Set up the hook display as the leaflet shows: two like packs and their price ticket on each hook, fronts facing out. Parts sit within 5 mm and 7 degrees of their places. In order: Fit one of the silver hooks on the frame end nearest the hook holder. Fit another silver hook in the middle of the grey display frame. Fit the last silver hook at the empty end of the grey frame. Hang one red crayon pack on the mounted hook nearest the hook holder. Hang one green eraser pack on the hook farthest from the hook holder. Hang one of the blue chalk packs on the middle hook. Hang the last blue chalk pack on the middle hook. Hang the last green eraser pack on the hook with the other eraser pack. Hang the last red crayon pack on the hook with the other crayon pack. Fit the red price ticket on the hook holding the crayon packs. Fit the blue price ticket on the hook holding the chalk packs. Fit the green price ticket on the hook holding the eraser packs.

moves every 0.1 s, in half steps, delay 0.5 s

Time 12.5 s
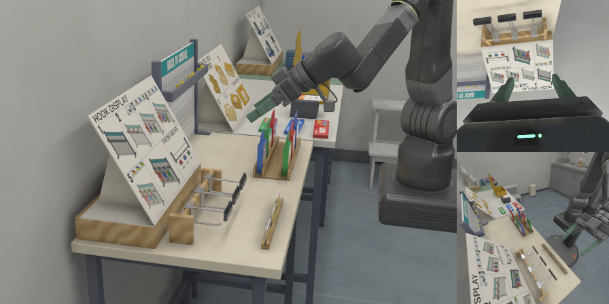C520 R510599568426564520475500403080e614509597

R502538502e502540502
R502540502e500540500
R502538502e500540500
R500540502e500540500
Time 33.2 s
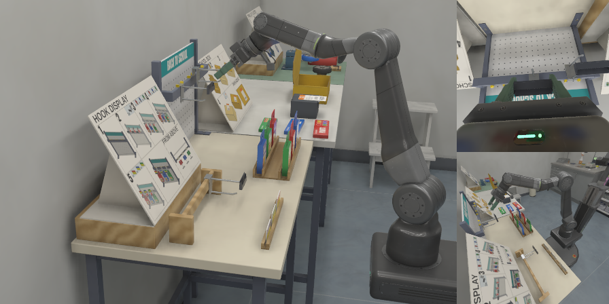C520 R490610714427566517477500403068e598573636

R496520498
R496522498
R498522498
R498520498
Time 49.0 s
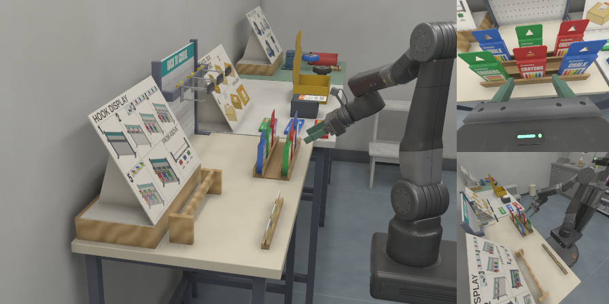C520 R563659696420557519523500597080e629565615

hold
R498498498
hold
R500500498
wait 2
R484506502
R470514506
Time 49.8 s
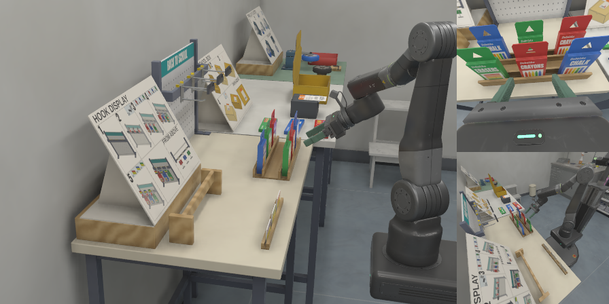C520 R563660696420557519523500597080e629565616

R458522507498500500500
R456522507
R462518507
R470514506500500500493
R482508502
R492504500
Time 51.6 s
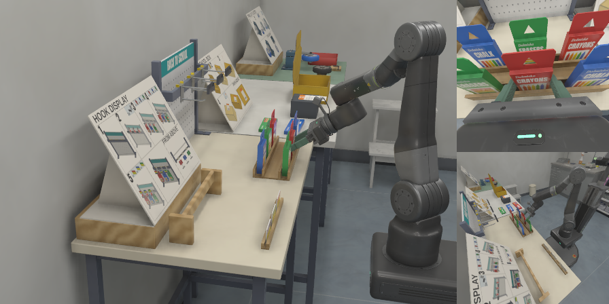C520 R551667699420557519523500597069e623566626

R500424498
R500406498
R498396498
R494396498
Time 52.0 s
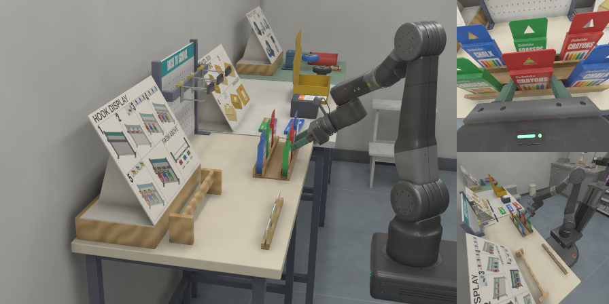C520 R551666699420557519523500597069e623566626

R478410494
R460430487
R436456481
R416474477
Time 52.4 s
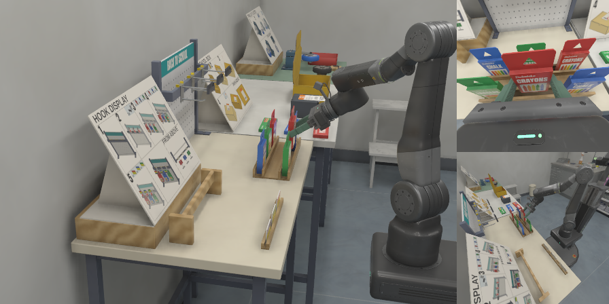C520 R551651699420557519523500597069e628565616

R402488475
R398496473
R398500471
R400506471
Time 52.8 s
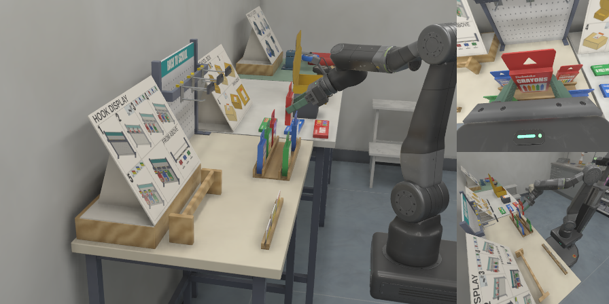C520 R548633698420557519523500597069e632564608

R402512471500502502500
R404522471
R406530471
R414536473
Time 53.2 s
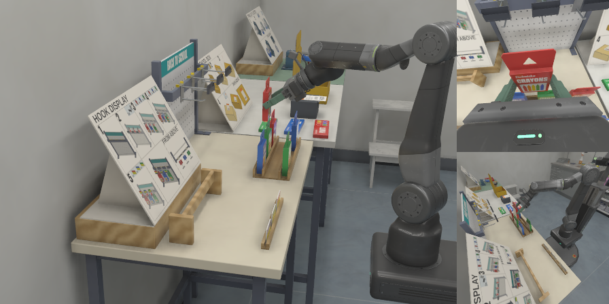C520 R526628693420558519523500597069e628565612

R434532479
R458526485
R480512492
hold
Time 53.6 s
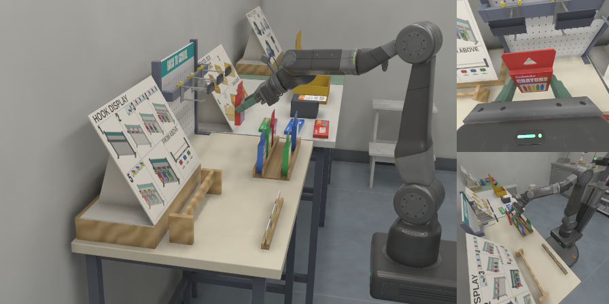C520 R504631687420557520524500597069e618566618

hold
hold
hold
hold
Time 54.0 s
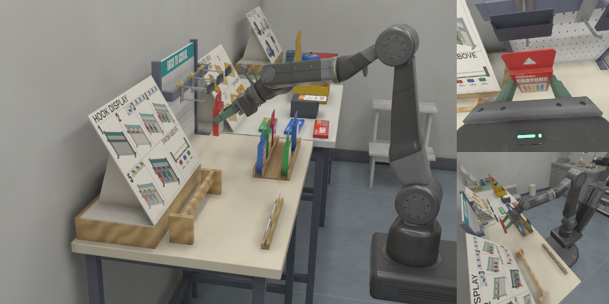C520 R490638683420557520524500597069e606568622

R504498500
hold
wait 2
R492498502500498500500
R482496504
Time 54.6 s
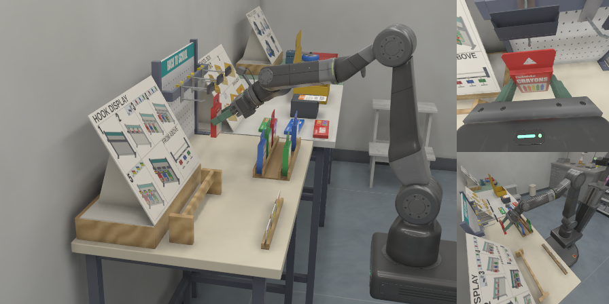C520 R488639682420557520524500597069e605568622

R474498506
R472498506
R472498506
R474498506
R476502504
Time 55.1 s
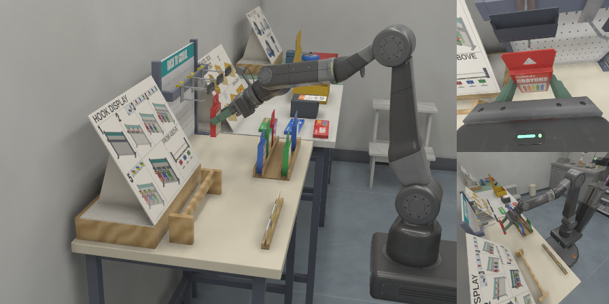C520 R487638683420557519523500597069e605568622

R476504504
R472504504
R470500506
R470498506
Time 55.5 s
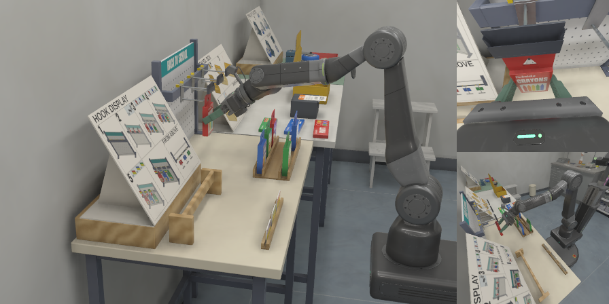C520 R481639684420557519523500597069e600570624

R472496506
R480500504
R490500502
R496504502
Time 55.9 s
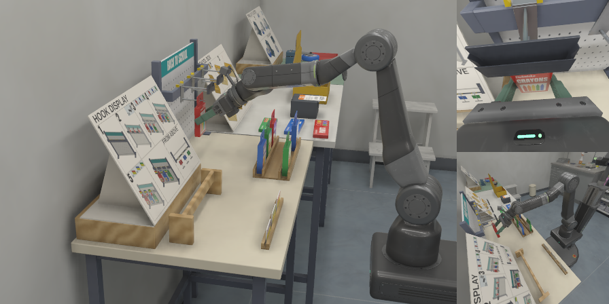C520 R475639685420557519523500597069e595572626

R500508500
R502506500
hold
hold
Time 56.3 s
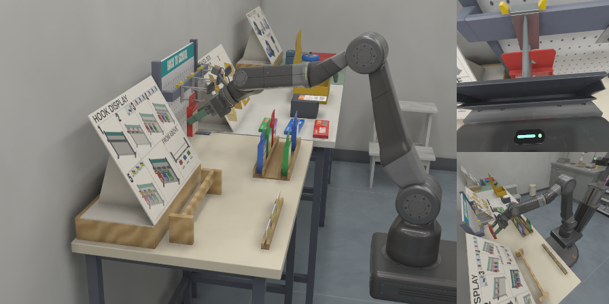C520 R469640687420557519523500597069e590574628

R502500498498500500512
hold
R502500500500500500500
hold
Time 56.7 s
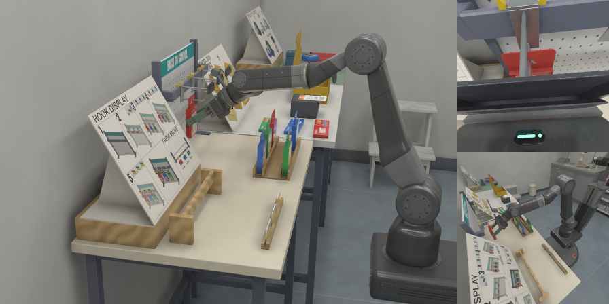C520 R468641687420557519523500597069e589575628

hold
R502496498
R514496496
R538496491
R566496485
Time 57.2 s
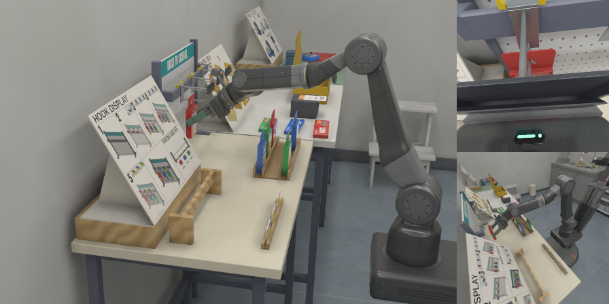C520 R468641687420557518523501597076e589575628

R588494479
R600496477
R606496475
R606496477
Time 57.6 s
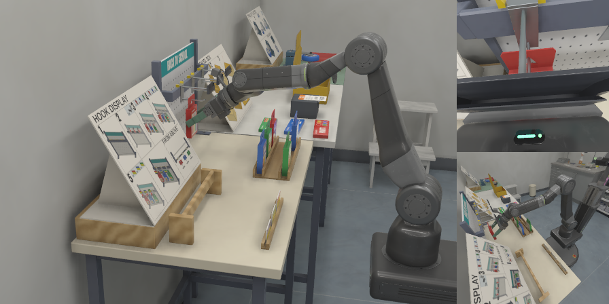C520 R469641687420557519523501597081e589574628

R606496479
R608498479
R608498479500500498500
R606496479
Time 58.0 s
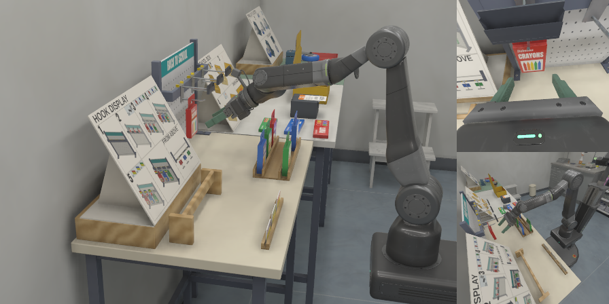C520 R487641683420557519523501597081e604569623

R606498479
R606498479500500496500
R606500481
R600512483
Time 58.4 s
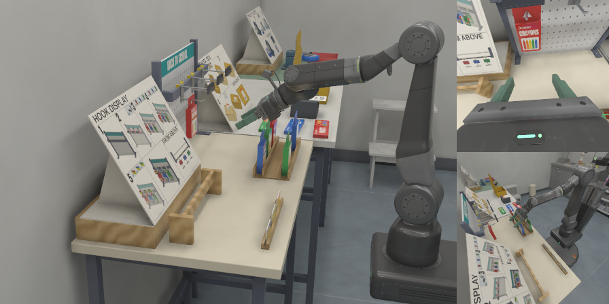C520 R510640678420557519523501597081e623565615

R592528483
R572552487
R548576493
R526582496
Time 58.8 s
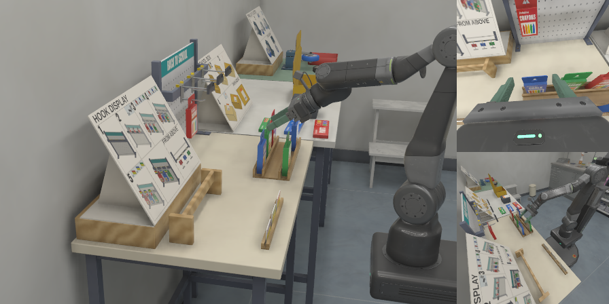C520 R531640674420557519523500597081e641565603

R510566498
R502542500
R500518500
R500504500
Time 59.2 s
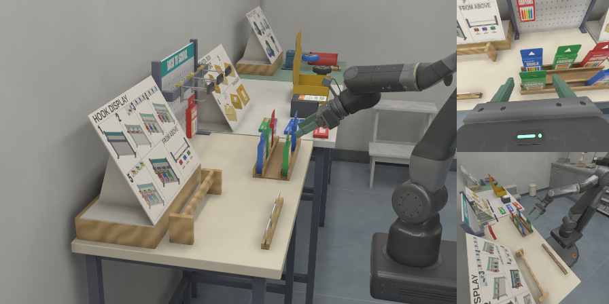C520 R553645669421558519523500597081e649568591

hold
hold
hold
hold
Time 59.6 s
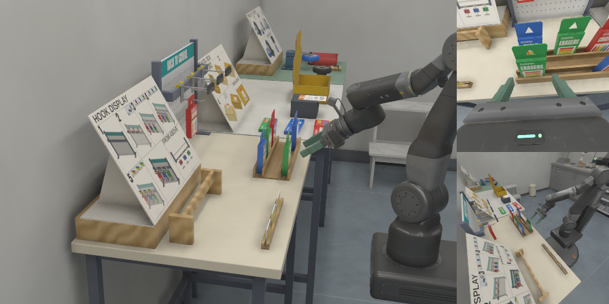C520 R557659668421558519523500597081e643566596

R496500500
hold
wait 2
R486508502
R470518506500498498500
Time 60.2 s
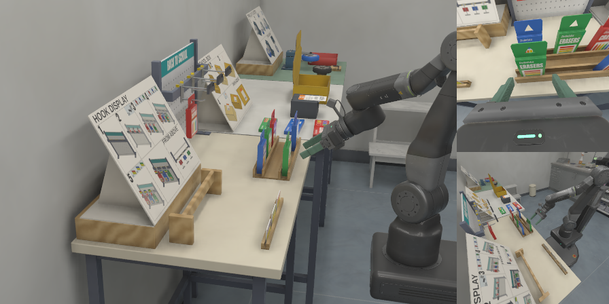C520 R557660669421558519523500597081e642566596

R460522507
R458522507
R462520505
R470516504500500500493
R484508504
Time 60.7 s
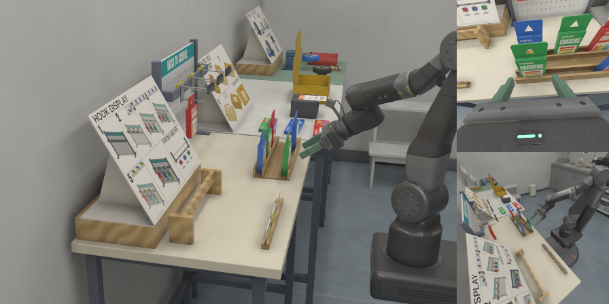C520 R555661669421558519523500597081e641566598

R494502502
R498500500500500502493
hold
R500500500500500500493
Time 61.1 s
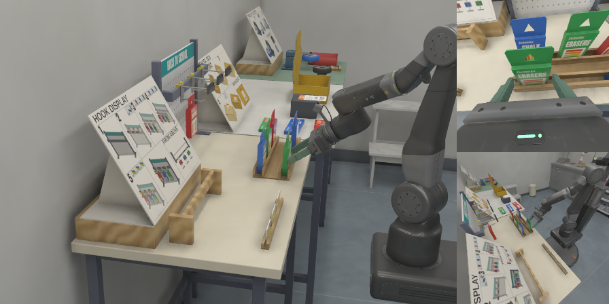C520 R546666670421559518522500597081e634565607

hold
R500500498500500500493
R500500498500500500504
hold
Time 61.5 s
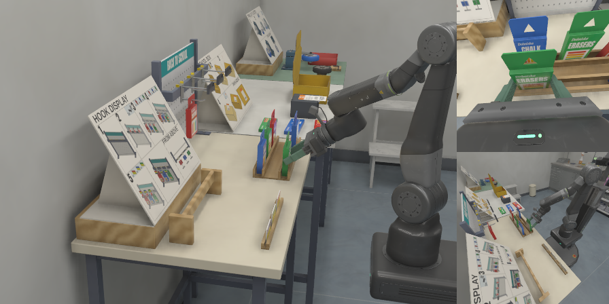C520 R544667671421559518522500597070e632564609

R500500500
hold
R500496500
R500476500
R500450502
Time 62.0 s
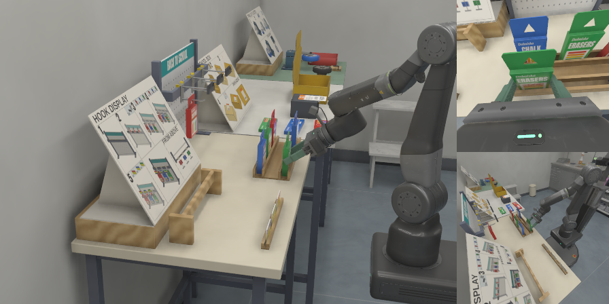C520 R544667671421559518523500597069e632564609

R502424510500500500500
R506410522
R509410542
R511418562
R511426574
R509432578
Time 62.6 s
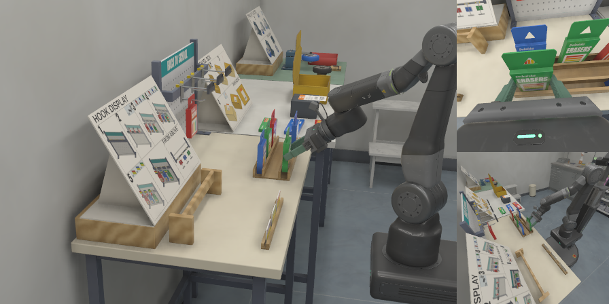C520 R544663671421559518522500597069e635565606

R495438582
R475450584
R453468581
R435482579
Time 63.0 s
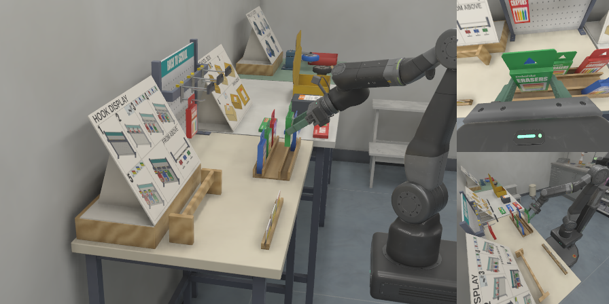C520 R546645678421559518522500598069e640565600

R425492575
R423500569
R421506567
R423510569
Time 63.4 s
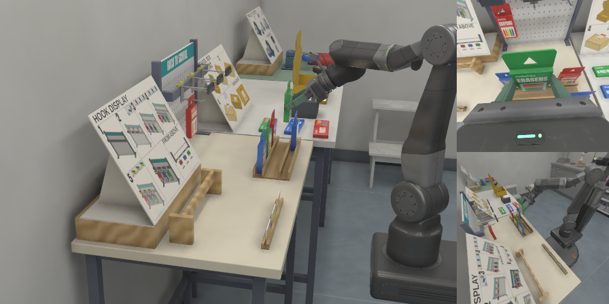C520 R545629698421559518522500598069e632564608

R425520569
R427526567
R431534567
R439538563
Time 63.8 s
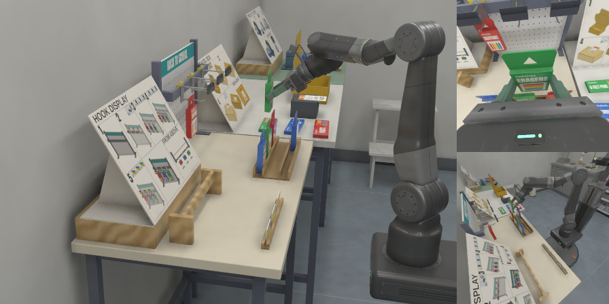C520 R530627715422559518522500598069e620566625

R453532549
R468520532
R484508514
hold
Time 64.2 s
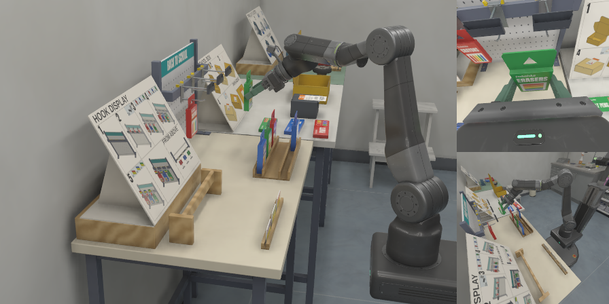C520 R514632731422559518522500598069e606572642

hold
hold
hold
R502498498
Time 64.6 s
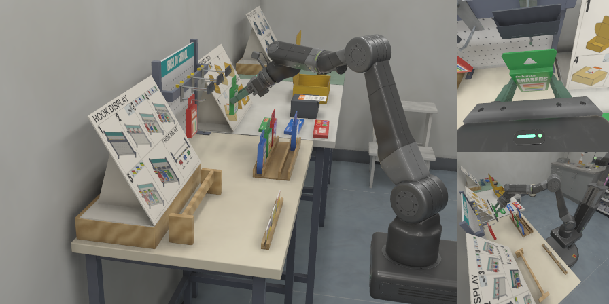C520 R503639742421559518522500598069e596580654

R504496496
hold
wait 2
R494494500
R484492502
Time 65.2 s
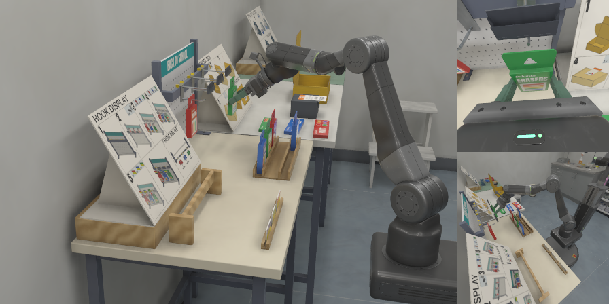C520 R502639743421559518522500597069e596581654

R476494502
R472496504
R472498504
R474498506
R474500504
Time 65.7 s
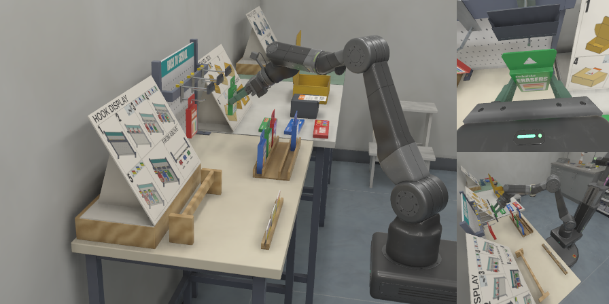C520 R503639743421559518522500597069e595581654

R474504502
R472502504
R472500506
R470496506
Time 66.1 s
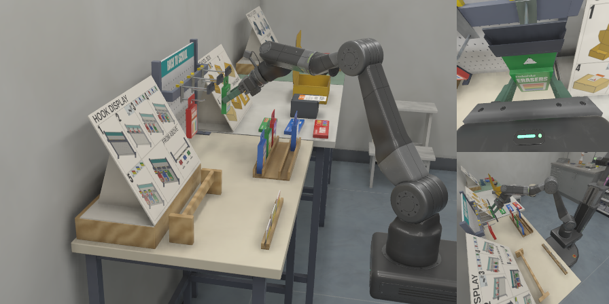C520 R496639744421559518522500597069e592583656

R472498504
R480498502
R488500502
R496504500
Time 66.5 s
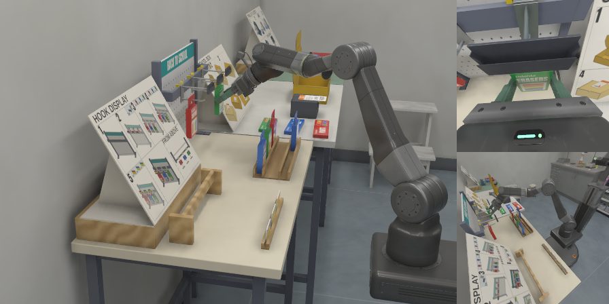C520 R490640746421559518522500597069e587586658

R500506498
R502504498
hold
hold
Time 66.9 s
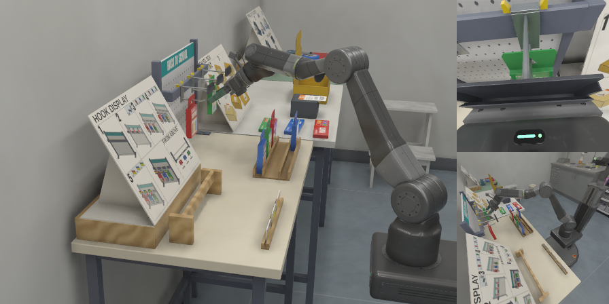C520 R484640747421559518522500597069e583590661

R502498498500500500512
hold
hold
hold
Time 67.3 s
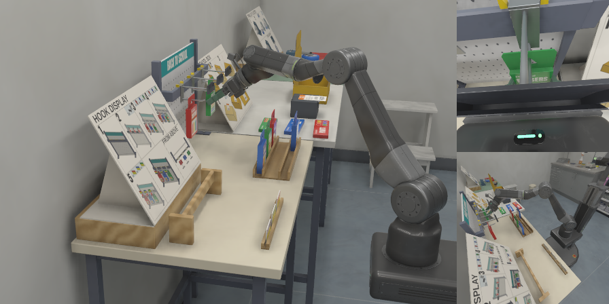C520 R483641747421559518522500597069e583590661

R506498496
R524498492
R550496487
R578494479
R596494475
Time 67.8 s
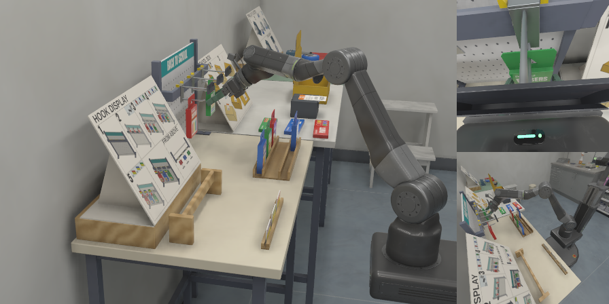C520 R483641748421559518522500597081e583590661

R604494475
R604496473500500500500
R604496471
R604494471500500500500
